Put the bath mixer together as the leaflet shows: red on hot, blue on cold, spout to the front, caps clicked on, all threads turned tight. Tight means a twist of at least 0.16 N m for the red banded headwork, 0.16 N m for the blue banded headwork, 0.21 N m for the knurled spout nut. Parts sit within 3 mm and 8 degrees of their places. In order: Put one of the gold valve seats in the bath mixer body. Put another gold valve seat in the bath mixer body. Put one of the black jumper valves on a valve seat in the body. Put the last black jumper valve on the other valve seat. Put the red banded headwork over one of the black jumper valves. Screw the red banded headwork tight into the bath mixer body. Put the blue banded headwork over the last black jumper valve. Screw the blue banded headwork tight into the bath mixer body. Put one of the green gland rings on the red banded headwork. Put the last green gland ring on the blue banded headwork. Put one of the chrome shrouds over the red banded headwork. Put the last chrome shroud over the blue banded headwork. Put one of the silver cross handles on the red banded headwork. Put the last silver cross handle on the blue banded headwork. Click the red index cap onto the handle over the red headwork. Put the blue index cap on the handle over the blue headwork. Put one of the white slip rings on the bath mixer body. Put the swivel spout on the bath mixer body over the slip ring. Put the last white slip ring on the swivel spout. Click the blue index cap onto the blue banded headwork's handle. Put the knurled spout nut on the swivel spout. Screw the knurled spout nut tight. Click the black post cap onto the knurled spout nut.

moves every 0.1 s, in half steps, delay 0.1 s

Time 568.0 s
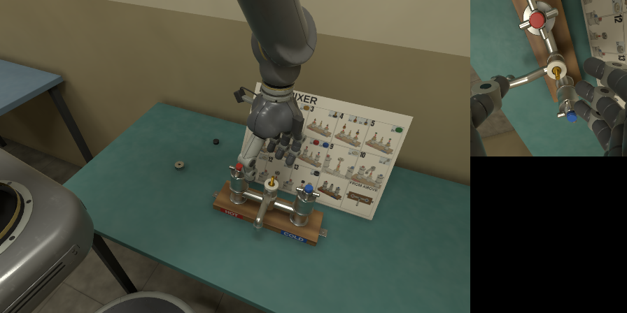C544 R518611361501600499569500572074t500443676i530545678m500540678r470543678e471467315

R443506524501486503500t500510500i500488500m500495500r500489500
R445508525502486501500t500511500i500495500m500495500r500495500
R444506527500486500500t500512500i500494500r500496500
R443506529500486500500t500512500i500496500
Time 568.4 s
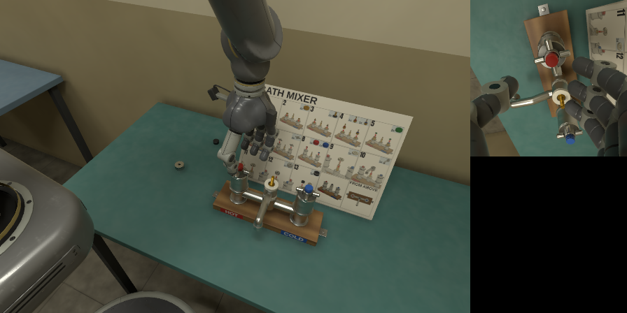C544 R505612367500600499561500579055t500454676i530535678m500533678r470534678e467466317

R445510529500486500500t500512500
R448510528500486500500t500503499i500497499m500498499r500497499
R447512530499486502500t500503500i500499500m500499500r500499500
R446512532499484502500t500503499i500498499m500498499r500498499
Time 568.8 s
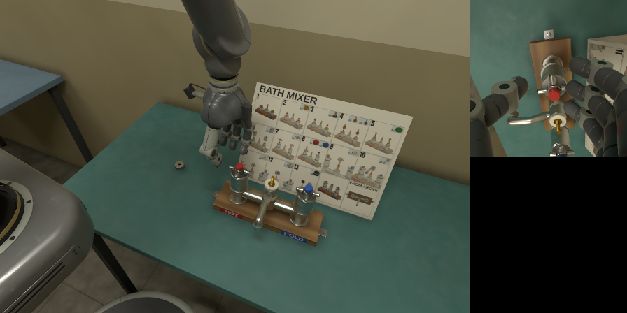C544 R494614372501600499553500585045t500463676i530531678m500531678r470531678e465465321

R448512533502484501500t500509498i500496499m500497499r500496499
R450514532502486501500t500501500i500499500m500500501r500499500
R450516532500486500500t500504499i500498500m500499500r500498500
R452516534500484500500t500499501i500503501m500502501r500503501
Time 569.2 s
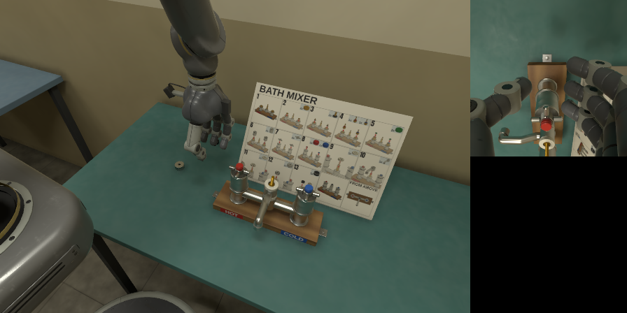C544 R483617380500600499542500591039t500467675i530529678m500530678r470529677e463467326

R452518534500484500500
R453522535500484500500
R455524536502484501500i500501500r500501500
R457526537502486501500
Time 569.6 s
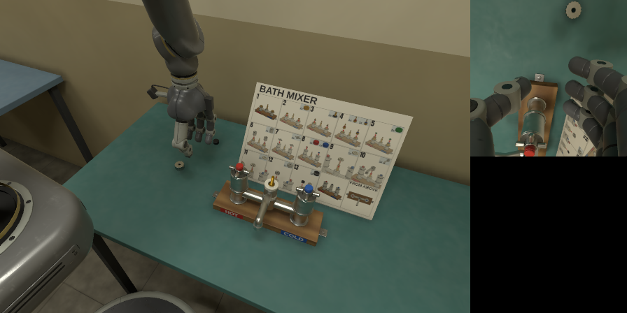C544 R471622389500600499529501596041t500467676i530531678m500531678r470531678e461470336

R460528535500486500500
R461532534500486500500
R462536534502486501500
R468542532502486501500
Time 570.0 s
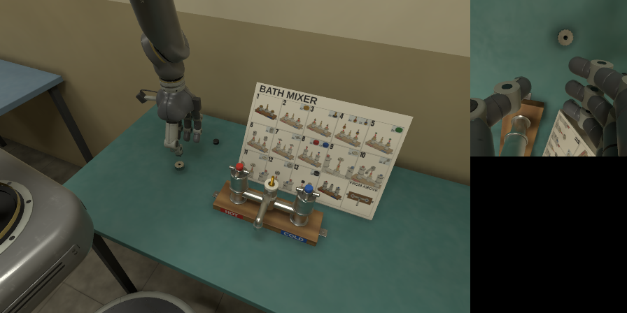C544 R462630397500600499519501598041t500467676i530532678m500531678r470531678e459476346

R474548528500488500500
R479550526500490500500e502540544
R482552518502492501500e503540540
R488550513e498536536
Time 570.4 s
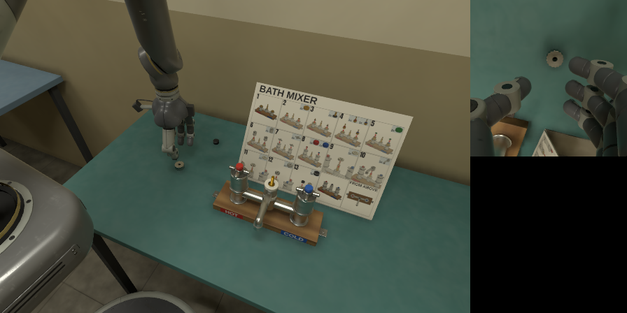C544 R457641402500600499511501599041t500467676i530532678m500531678r470531678e460485356

R493546508503498499500e495534533
R496540505501498498500
R497532503
R500522500
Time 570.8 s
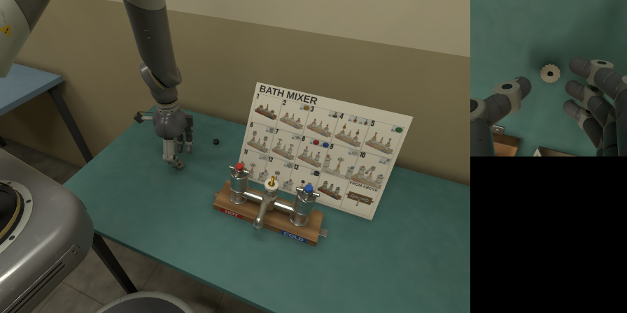C544 R456650404500600499509501600041t500467676i530532678m500531678r470531678e459492362

R500514500
R500508500
hold
hold
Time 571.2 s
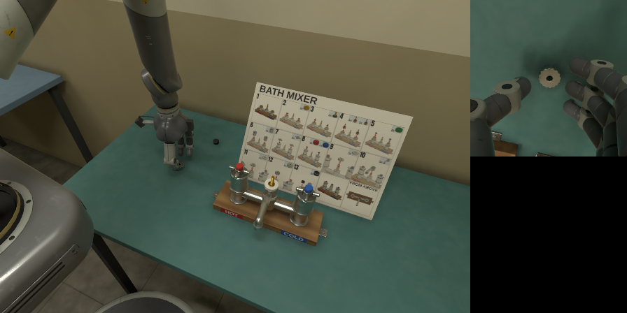C544 R456652404500600500509500600041t500467676i530532678m500531678r470531678e459493364

hold
R502506501
R502514501
R500524500
R500528500
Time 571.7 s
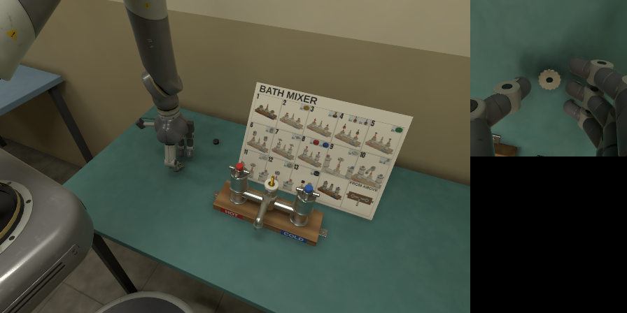C544 R456656404500600499509500600041t500467676i530532678m500531678r470531678e459496365

R500522500
R500514500
R499506502
R500502500
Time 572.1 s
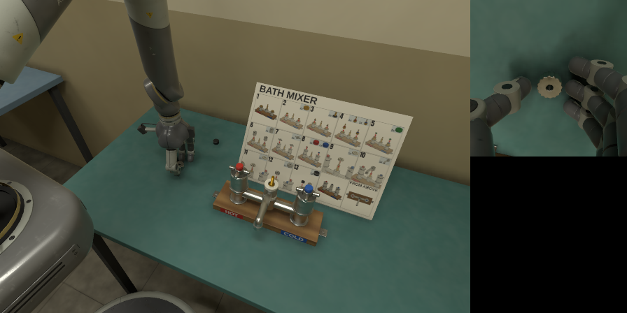C544 R456659404500600500509500600041t500467676i530531678m500531678r470531678e459498367

Rt500504500i500496500m500496500r500496500
Rt500510500i500490500m500495500r500490500
Rm500495500r500494500
Rt500505500i500495500m500495500r500495500
Rt500501500i500497500m500495500r500496500
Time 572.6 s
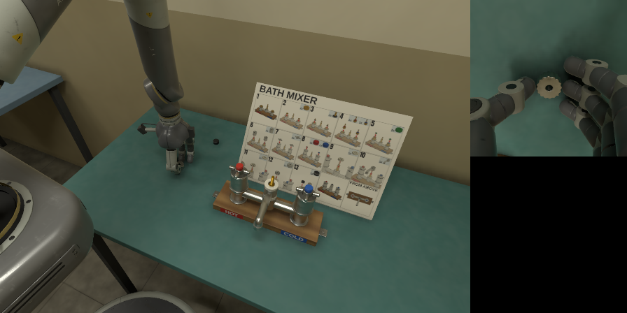C544 R456659404500600500509500600029t500474676i530523678m500527678r470525678e459498367

Rt500503499m500498499r500498499
R500502500t500509497i500496499m500496499r500496499
Rt500515495i500494498m500493498r500494498
Rt500515495i500494498m500492498
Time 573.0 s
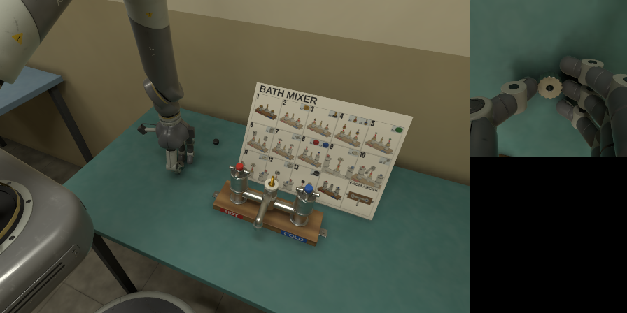C544 R456659404500600500509500600026t500477675i530519677m500526678r470520677e459498367

Ri500495498m500490497r500495498
Rt500511496i500497499r500497499
Rt500509497m500489498
Rt500507498i500500501m500490498r500500501
Rt500506498i500501501r500501501
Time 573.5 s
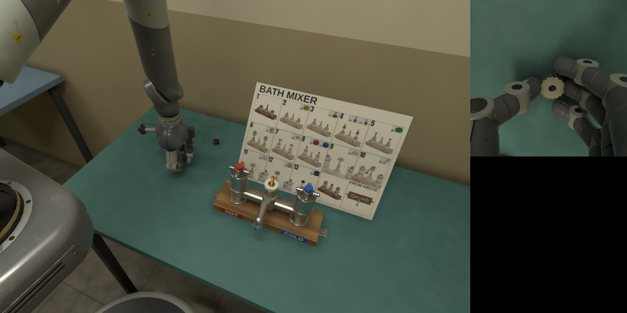C544 R456659404500600500509500600025t500479675i530515676m500528678r470515676e459498367

R499496502m500491498
R499490502t500505498i500501500r500501500
R502482501t500504499
R502474501i500501500r500502500
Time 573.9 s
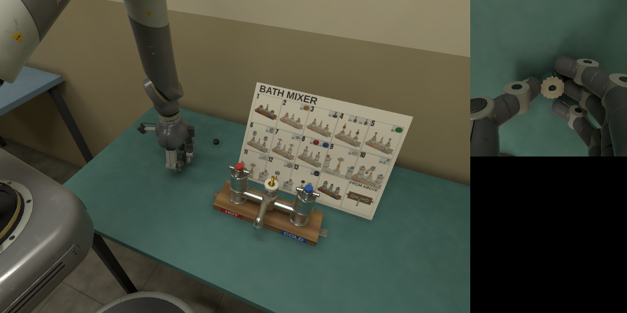C544 R456658404500600500509500600026t500479675i530516676m500528679r470516676e459497366

R503460499500498500500t500503500i500501501m500489498
R510446497500494500500r500501501
R527434492500490500500t500504499m500490498
R544426488499484502500i500501500m500493498r500501501
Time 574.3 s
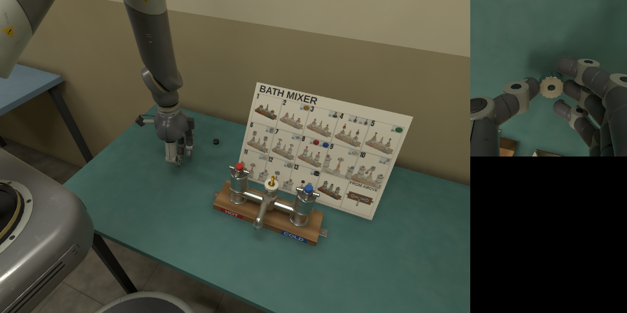C544 R458648403501600500506500600026t500477676i530517677m500527679r470518677e461488358

R559430481499478502500t500503499m500494498
R570438477499474502500t500502499i500502500m500495498r500502500
R575446474499470502500
R578450471500470500500t500501500i500502501
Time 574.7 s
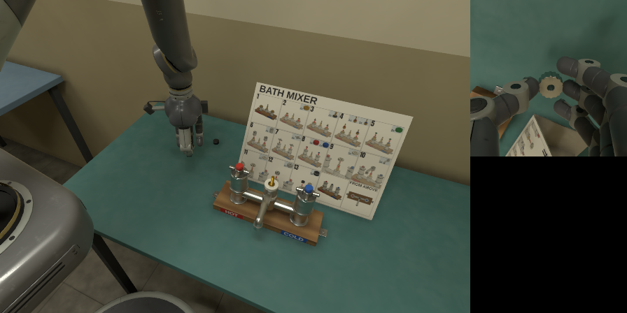C544 R471633399500600500488500599027t500476676i530518677m500527679r470519677e470480343

R580454468498472499500t500503499i500501500m500494498
R579458465498472499500t500505498i500499500m500493498r500499500
R580460463500470500500t500506498
R579462459500470500500e531492435
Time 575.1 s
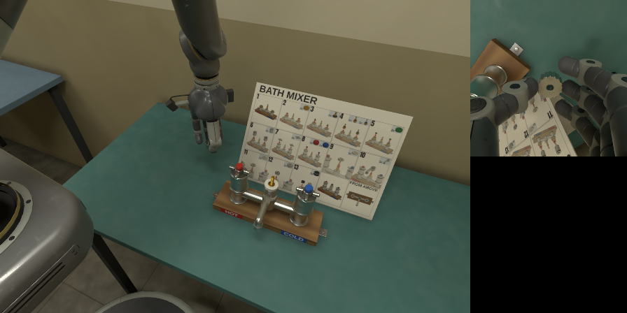C544 R487624392500600500469500595027t500476676i530519678m500526678r470520677e475477332

R578464456500472500500r500499500
R579464454500472500500
R576466451498472499500
R573470448497474501500
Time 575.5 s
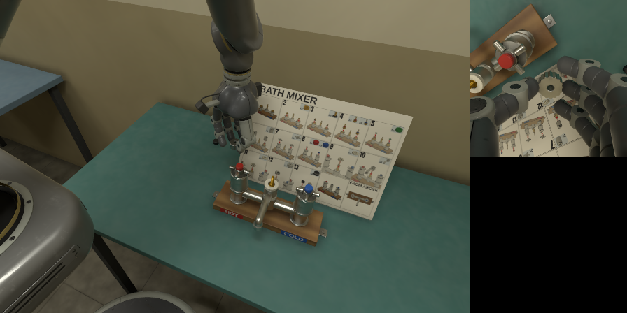C544 R507614381500600500445500584027t500476676i530518677m500526678r470519677e481475315

R573476443499474502500
R569482442500474500500
R559490446500480500500t500505499
R545498453498484499500
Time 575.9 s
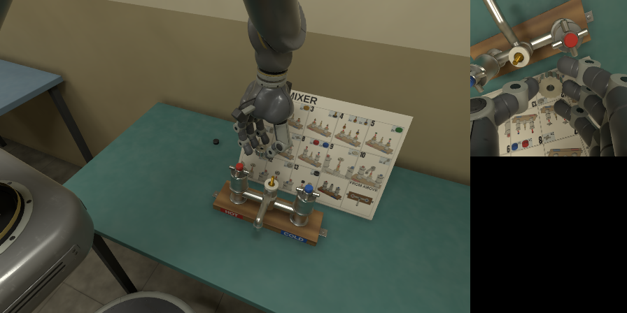C544 R522609368500600500430500571027t500476676i530518677m500526678r470519677e484475304

R528508468499490497500t500504499
R513512484500496500500m500494499r500501500
R505508493500498500500i500501500m500495499
Rt500503499
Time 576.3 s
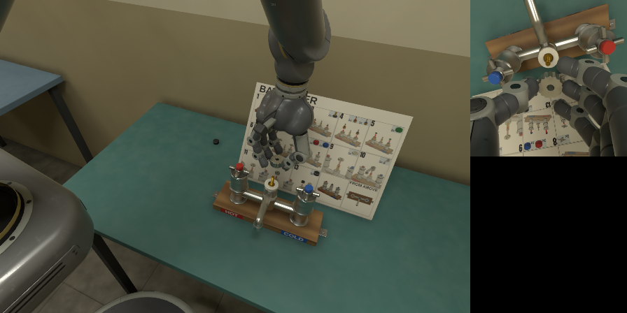C544 R528611362500600500425500566027t500476676i530518677m500527679r470519677e486476302

hold
hold
R499506497m500494498
R498514495
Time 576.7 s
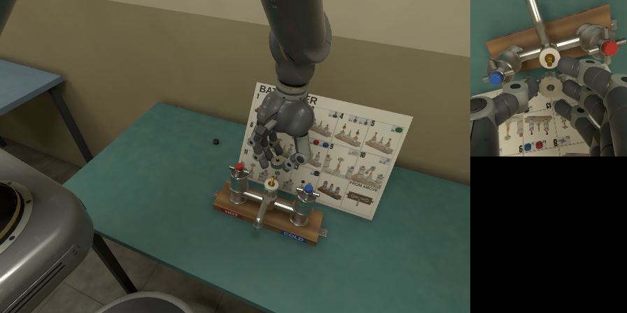C544 R528611362500600500425500566027t500476676i530519677m500527679r470519677e486476302

R493522491
R489526489t500504499
R493524491
R498520495m500494498
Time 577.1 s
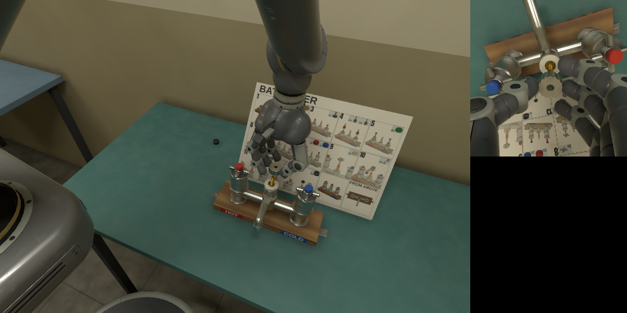C544 R526616360500600500425500566027t500476676i530519677m500526678r470519677e487478302

R499518497
R498520499
R500524500
R500526500
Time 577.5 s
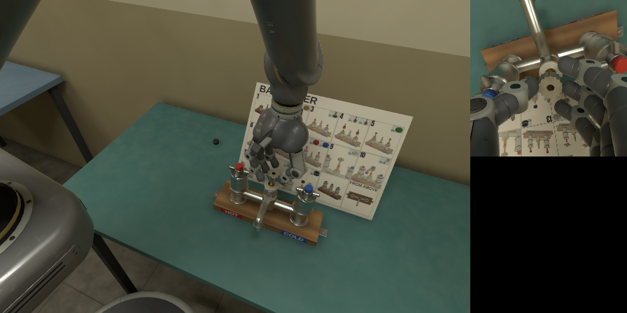C544 R526620360500600500425500566027t500476676i530519677m500526678r470519677e489479303

R500522500e515516500
R500514500e512512498
R500506500
hold
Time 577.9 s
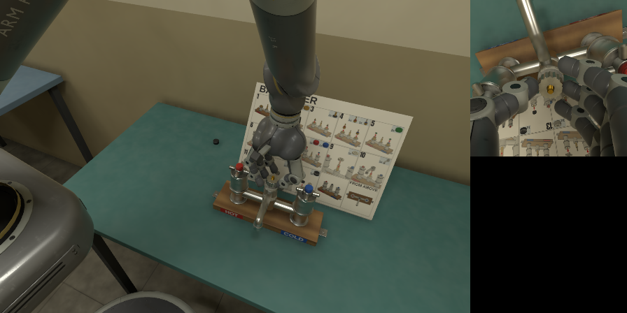C544 R526625360500600500425500566027t500476676i530519677m500526678r470519677e492482304

hold
R500502500500526500500m500494499
R499502497500556500500
R499502497500582500500i500499500
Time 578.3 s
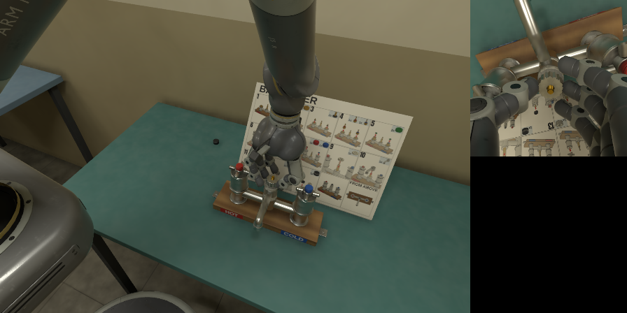C544 R526625360500600500435500576027t500476676i530519677m500526678r470519677e491482305

R498502499500602500500
R496502499500610500500
R496502499500610500500
R496502499500610500500
